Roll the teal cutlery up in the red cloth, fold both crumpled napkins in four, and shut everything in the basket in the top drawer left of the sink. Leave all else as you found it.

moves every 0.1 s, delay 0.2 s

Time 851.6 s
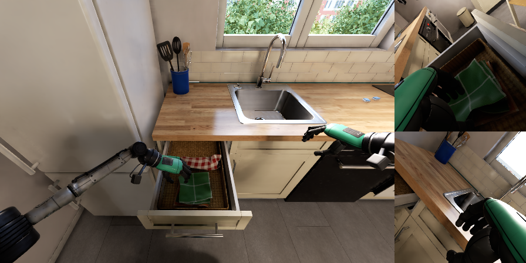C542 R602598339484593534460462584041t515518624i521575626m504575625r487575622l472578609e629530227 L480642332515599501401515499044t515483625i521424625m504424625r487423621l473421609e405586265 E500539

L500488500500500505500
L500494500
L500497500
hold
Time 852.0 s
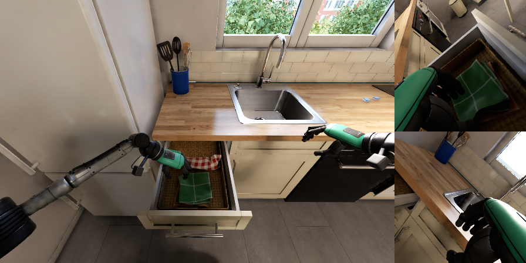C542 R602598339484593534460462584041t515518624i521575626m504575625r487575622l472578609e629530227 L479635332504600501400504499044t515483625i521424625m504424625r487423621l473421609e404582268 E500539

hold
L500502500499500501500t500494500i500505500m500506500r500505500l500506500
L501505499499500502500t500488500i500511500m500511500r500511500l500511500
L503509499500501505500t500488500i500511500m500512500r500512500l500512500
L503512499500501507500t500492500i500508500
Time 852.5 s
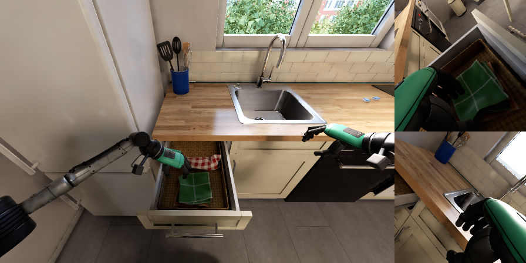C542 R602598339484593534460462584041t515518624i521575626m504575625r487575622l472578609e629530227 L479635332503600500400503499042t515482625i521425625m504425625r487424621l473422609e404582268 E500539

L504515499500500508500t500494498i500502499m500502499r500506500l500505500
L504517499500500509500t500499500i500501500m500502500r500501500l500502500
L504516499500500508500m500501500r500502500l500502500
L503516499500500507500t500493498i500505499m500503499
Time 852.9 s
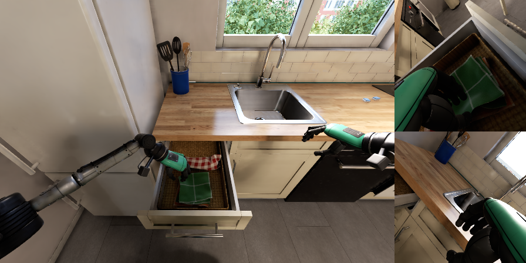C542 R602598339484593534460462584041t515518624i521575626m504575625r487575622l472578609e629530227 L480640332494600500400494499018t515469624i521436625m504437625r487437621l473435609e407582270 E500539

L503516498500500505500t500499500i500501500m500502500
L502514499500500504500t500498500m500501500
L501513499t501493498i500503499m500502499
L501513499t500502500i500500501m500499500
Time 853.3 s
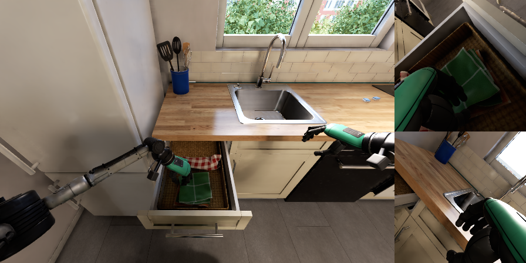C542 R602598339484593534460462584041t515518624i521575626m504575625r487575622l472578609e629530227 L481646331484599499401484499011t515465623i521439624m504439624r487438621l473436609e411584272 E500539

L500513500t500495499i500503500m500502500
L501511500t499504502i500499501m500500501
L501508500t500499500i500502499r500504500l499504500
L501505500t500504501i500499500r500501500l499500500
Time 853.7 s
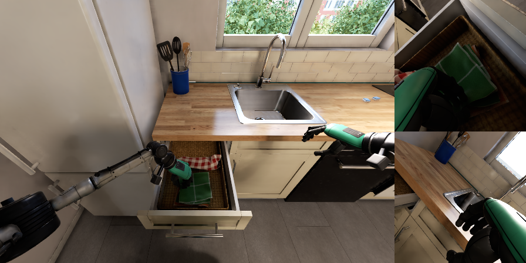C542 R602598339484593534460462584041t515518624i521575626m504575625r487575622l472578609e629530227 L481652331483598499402483499010t516465623i521439625m504439625r487439621l473436609e413585272 E500539

Lr500499500
Li500499501r500498500l500498500
Lm500499500
L499500500
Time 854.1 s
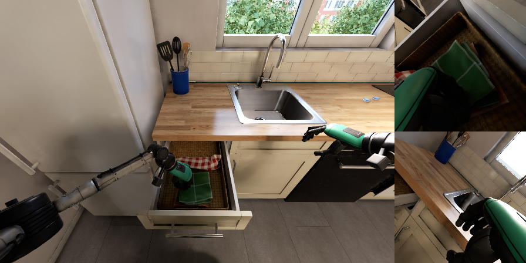C542 R602598339484593534460462584041t515518624i521575626m504575625r487575622l472578609e629530227 L482654331483598499402483499011t515466624i521440625m504440625r487440621l472437609e414586272 E500539

Lm500499501
Lm500499501
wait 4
L500501500
L500503500
L500504500m500499500
L500505499
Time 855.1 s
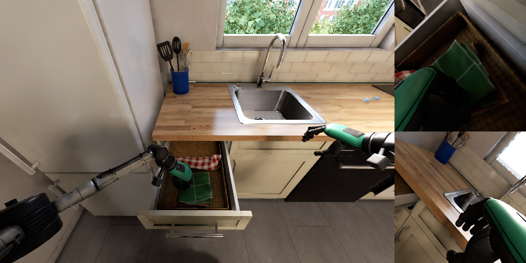C542 R602598339484593534460462584041t515518624i521575626m504575625r487575622l472578609e629530227 L482654331483598499402483499013t515467624i521439626m504440625r487439621l472437609e414586272 E500539

L500506499
L500506500m500499501
L500506500
L500505500
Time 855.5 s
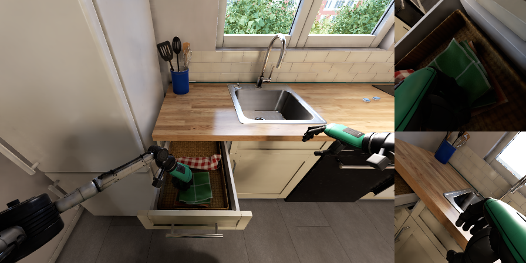C542 R602598339484593534460462584041t515518624i521575626m504575625r487575622l472578609e629530227 L482656331483598499402483499013t515467624i521439626m504439625r487439621l472437609e414586272 E500539

L500499500m500498501
L499499500m500497501
hold
hold
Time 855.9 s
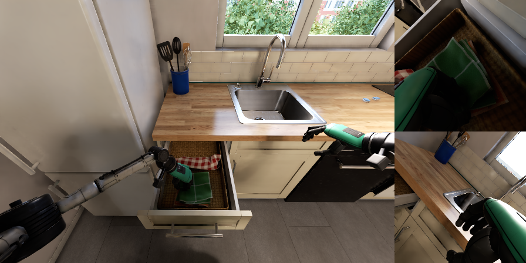C542 R602598339484593534460462584041t515518624i521575626m504575625r487575622l472578609e629530227 L482657332483599499401483499012t515467624i521441625m504440625r487439621l472437609e415587272 E500539

hold
Li500499500
hold
hold
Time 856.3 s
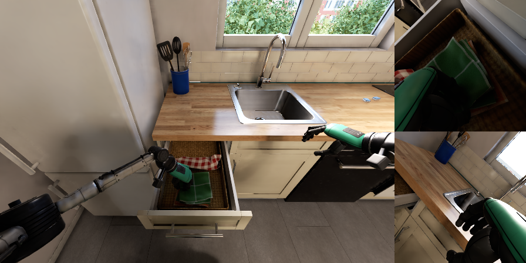C542 R602598339484593534460462584041t515518624i521575626m504575625r487575622l472578609e629530227 L482657331483598499402483499013t515467624i521440625m504439625r487439621l472437609e415587272 E500539

L500498500
L500494500
L500489500
L500484500501500500500
L499480500501499499500m500501500
L498477500501498498500
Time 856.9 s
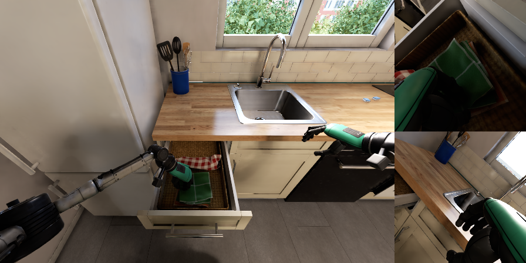C542 R602598339484593534460462584041t515518624i521575626m504575625r487575622l472578609e629530227 L482655331483598499402483499013t515467624i521439625m504438626r487439621l472437609e414586272 E500539

L496473500500496497500
L493469500500494495500
L491465500501491493500
L490465499501489491500
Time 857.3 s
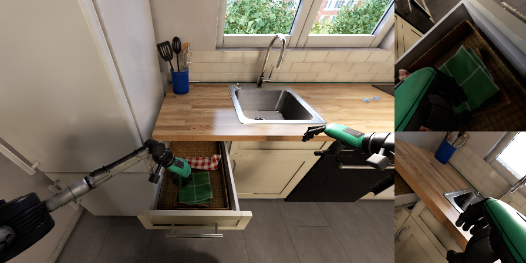C542 R602598339484593534460462584041t515518624i521575626m504575625r487575622l472578609e629530227 L481647331484599501401484497013t515467624i521439625m504439626r487439621l472437609e410584271 E500539

L488467498501489491500
L485470495501489491500
L482475492501488492500
L480481489501487493500
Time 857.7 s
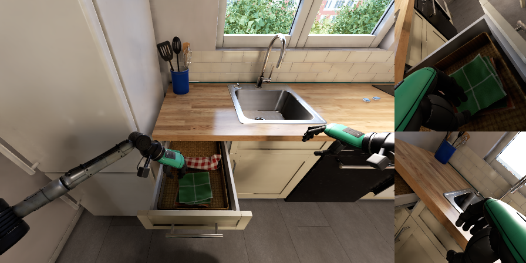C542 R602598339484593534460462584041t515518624i521575626m504575625r487575622l472578609e629530227 L477632331496600501402496482013t515467624i521439625m504439626r487439621l472437609e401581266 E500539

L478485486502487494500
L477486485503487494500
L477486484503487494500
L477486485502487494500
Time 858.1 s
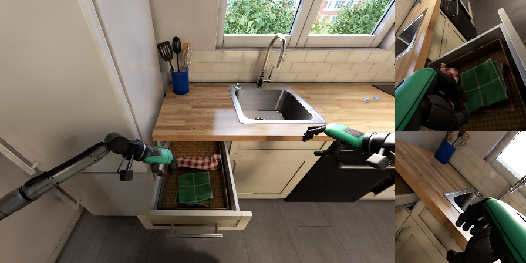C542 R602598339484593534460462584041t515518624i521575626m504575625r487575622l472578609e629530227 L470623327506600504406507465013t515467624i521439625m504439626r487439621l472437609e390576255 E500539

L479487486502488494500
L481489487502490495500
L486492490501492496500
L491494493501495497500
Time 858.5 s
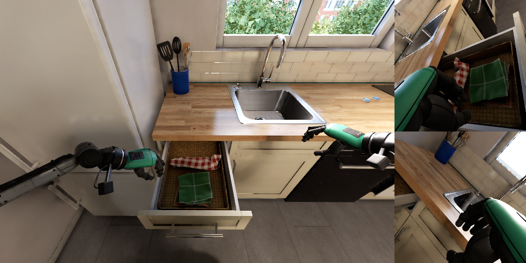C542 R602598339484593534460462584041t515518624i521575626m504575625r487575622l472578609e629530227 L461617321513599510415516450013t515467624i521439625m504439626r487439621l472437609e379565242 E500539

L496497497
hold
hold
hold
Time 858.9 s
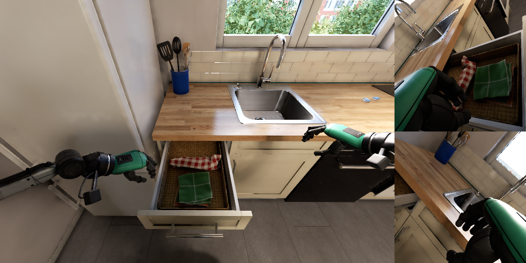C542 R602598339484593534460462584041t515518624i521575626m504575625r487575622l472578609e629530227 L457614318517598513420521443013t515467624i521439625m504439626r487439621l472437609e375557237 E500539

L504501503
L510502506500499499500
L519504512501499498500
L526505517501499498500
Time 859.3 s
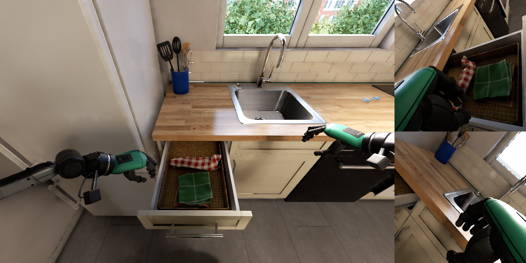C542 R602598339484593534460462584041t515518624i521575626m504575625r487575622l472578609e629530227 L457615318517598513420521444013t515467624i521439625m504439626r487439621l472437609e375558237 E500539

L532505520502499498500
L535506522502499498500
L536506522502499498500e526530524
L535506522502498498500
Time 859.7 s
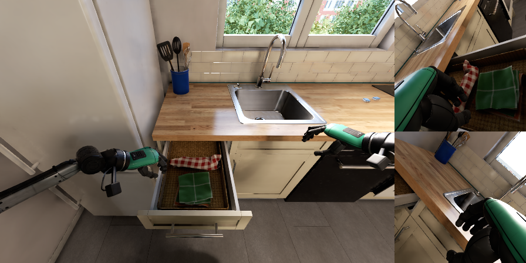C542 R602598339484593534460462584041t515518624i521575626m504575625r487575622l472578609e629530227 L467617325519597514422524443013t515467624i521439625m504439626r487439621l472437609e382570243 E500539

L535506522502498497500
L535506522502499497500
L535507522502499497500
L535506522503499498500
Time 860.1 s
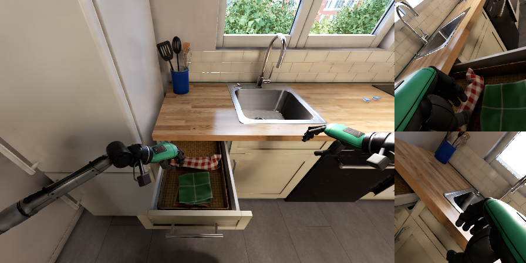C542 R602598339484593534460462584041t515518624i521575626m504575625r487575622l472578609e629530227 L482619334522596516424527442013t515467624i521439625m504439626r487439621l472437609e393582253 E500539

L535507522502498498500
L534507522502498498500
L533510522502499498500
L532512523
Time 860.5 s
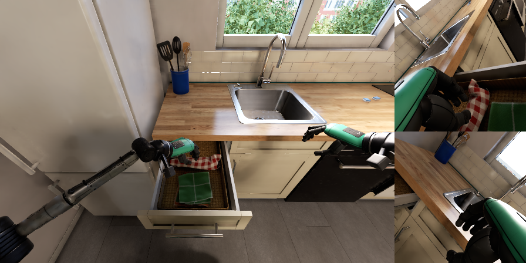C542 R602598339484593534460462584041t515518624i521575626m504575625r487575622l472578609e629530227 L496622343525595519425531441013t515467624i521439625m504439626r487439621l472437609e406589261 E500539

L531514524
L530516524
L530517523
L528517522
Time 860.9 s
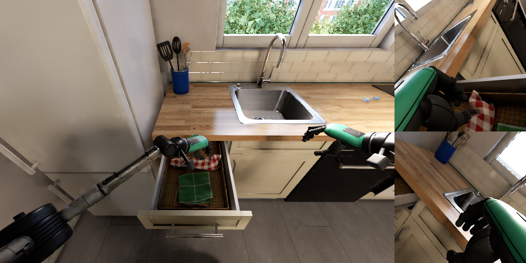C542 R602598339484593534460462584041t515518624i521575626m504575625r487575622l472578609e629530227 L510626353526594520426533441013t515467624i521439625m504439626r487439621l472437609e420591269 E500539

L523517519501499499500
L517518515
L509519509
L503518505
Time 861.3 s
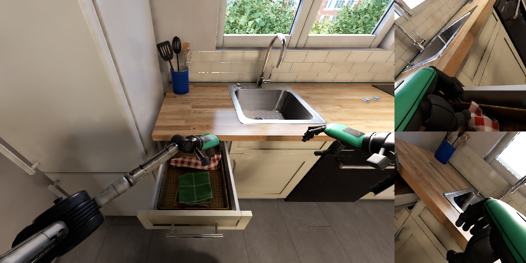C542 R602598339484593534460462584041t515518624i521575626m504575625r487575622l472578609e628530227 L521633362527594520426533441013t515467624i521439625m504439626r487439621l472437609e434590276 E500539

L500517502
L500516500
L499512500
L499508500
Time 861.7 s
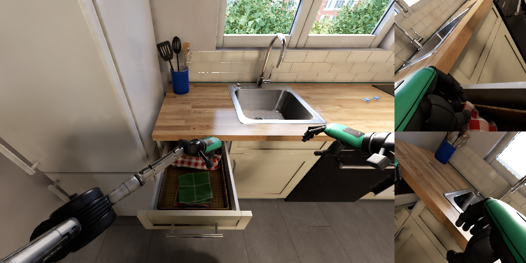C542 R602598339484593534460462584041t515518624i521575626m504575625r487575622l472578609e629530227 L524641364527594520427534441013t515467624i521439625m504439626r487439621l472437609e440590277 E500539

hold
L500501500
hold
hold
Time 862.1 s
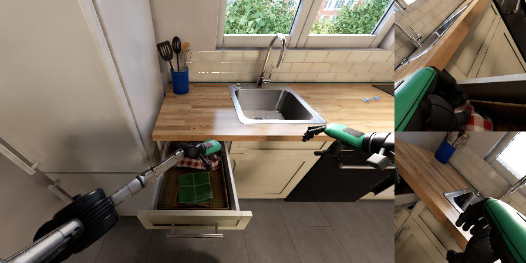C542 R602598339484593534460462584041t515518624i521575626m504575625r487575622l472578609e629530227 L524644364527594521427534441013t515467624i521439625m504439626r487439621l472437609e441590277 E500539

L500500500
L500502500
L499503500
L499505500
L499505500
L499506500
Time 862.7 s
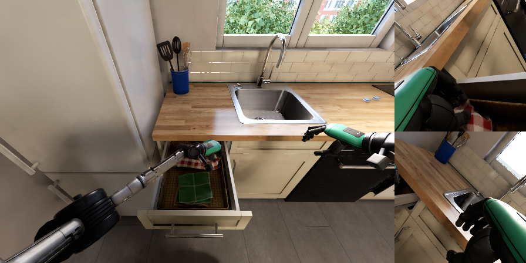C542 R602598339484593534460462584041t515518624i521575626m504575625r487575622l472578609e629530227 L524645364527594521427534441013t515467624i521439625m504439626r487439621l472437609e441590277 E500539

L499506500501500501500
L499506499
L499505499
L498505500
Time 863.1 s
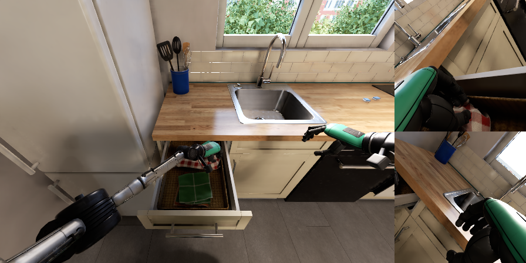C542 R602598339484593534460462584041t515518624i521575626m504575625r487575622l472578609e629530227 L523648365527594521427534441013t515467624i521439625m504439626r487439621l472437609e442591277 E500539

L498506501
L498506501
L498506500
L498505500
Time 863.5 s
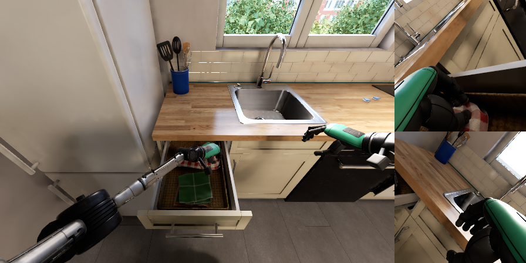C542 R602598339484593534460462584041t515518624i521575626m504575625r487575622l472578609e629530227 L523650365526594521427534441013t515467624i521439625m504439626r487439621l472437609e443591277 E500539

L498506500
L499506500
L499506500
L498506500t499500501
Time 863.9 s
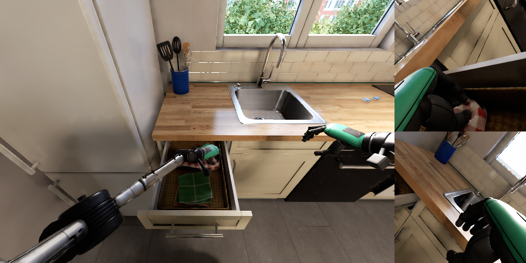C542 R602598339484593534460462584041t515518624i521575626m504575625r487575622l472578609e629530227 L522652365526594521427534441013t515467624i521439625m504439626r487439621l472437609e444591277 E500539

L500500500
Lm500501499
Lt499502500
L500500500
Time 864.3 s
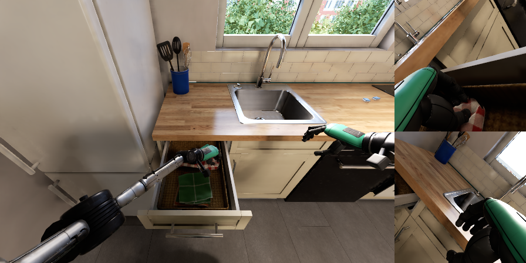C542 R602598339484593534460462584041t515518624i521575626m504575625r487575622l472578609e629530227 L522653365526594522427534441012t515466625i521439625m504439626r487439621l472437609e444591277 E500539

hold
hold
hold
Lt500501500
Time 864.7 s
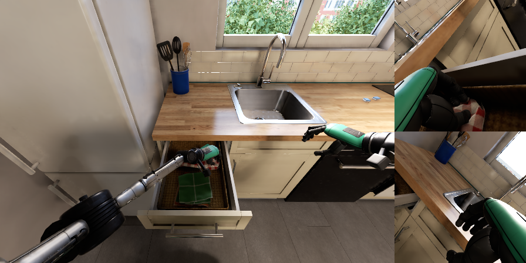C542 R602598339484593534460462584041t515518624i521575626m504575625r487575622l472578609e629530227 L522653365526594522427534441013t515467624i521439625m504439625r487439621l472437609e444591276 E500539

hold
hold
Lm500500501
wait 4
L499497499500501500500
L499494499
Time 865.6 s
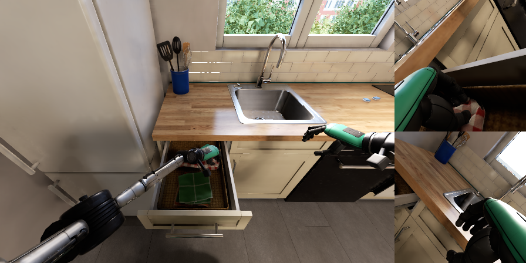C542 R602598339484593534460462584041t515518624i521575626m504575625r487575622l472578609e629530227 L522653365526594522427534441013t515467624i521439625m504439626r487439621l472437609e444591277 E500539

L499489499
L499485499t500499500
L498482498
L498480497500500499500
